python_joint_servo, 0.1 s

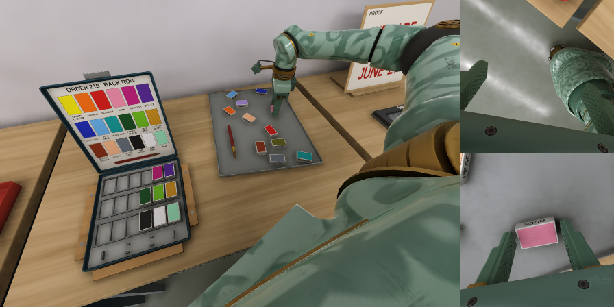R joints 114 77 -114 91 -115 93 -61, 468 -507 25, -1 0 -100, 71 -70 0, 53. L joints 29 132 -17 131 148 -81 44, 324 403 193, 0 0 -100, 0 -100 0, 110. Torso joints 250. Base. Head -39 53. Camera 162 -47 436, 47 -38 -80, -63 -78 0
right.servo_j([1.981, 1.346, -1.994, 1.581, -2.013, 1.624, -1.060])
right.gripper.move(0.053)
left.servo_j([0.508, 2.308, -0.303, 2.284, 2.584, -1.420, 0.774])
left.gripper.move(0.110)
torso.move(0.250)
base.move(0.000, 0.000, 0.000)
head.move(-0.681, 0.920)

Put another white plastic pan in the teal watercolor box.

right.servo_j([1.979, 1.346, -1.994, 1.579, -2.012, 1.622, -1.063])
right.gripper.move(0.025)
left.servo_j([0.508, 2.308, -0.302, 2.284, 2.584, -1.420, 0.774])
head.move(-0.678, 0.920)
